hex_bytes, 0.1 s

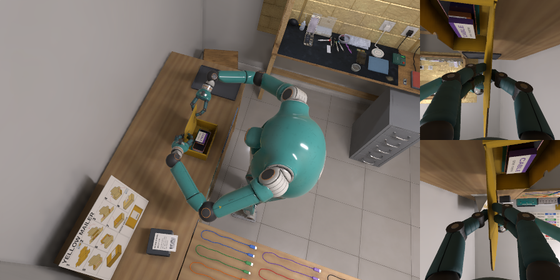R -33 1340 889, -41 46 -79, 90 4 -44, 1, tips 0 -7 144, 12 10 147, -12 13 145. L -85 1347 740, 21 48 86, -97 -2 24, 2, tips 0 5 144, 12 -13 146, -12 -15 144. Base. Camera 1510, 3 88 47, 100 -4 0

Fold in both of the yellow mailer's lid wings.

7ED81982D800800800FF68008008008008008008008008008187F27CF800800800FFF8008158098007F580E800800800800800800
